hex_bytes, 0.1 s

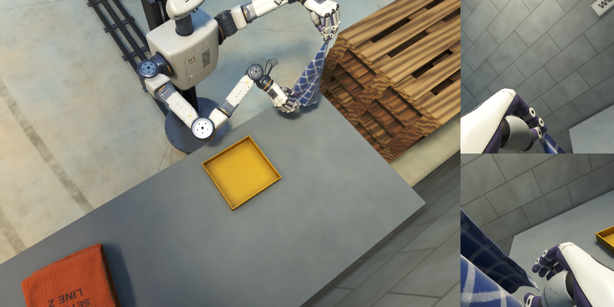R 311 1025 714, 87 47 14, 16 -1 -99, 35, tips 15 22 124, 21 72 126, 4 72 125, -13 72 121, -28 74 109. L 345 713 755, 40 78 -48, -50 62 61, 0, tips 11 -45 123, 21 -45 124, 4 -49 127, -13 -47 122, -27 -49 109. Base. Camera 2006, 2 91 40, 100 -2 0

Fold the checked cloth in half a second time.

800800800800800800A4A800800800800800800800800800800800800800800800800800800800800800FFF800800800800800800800800800800800800800800800800800800
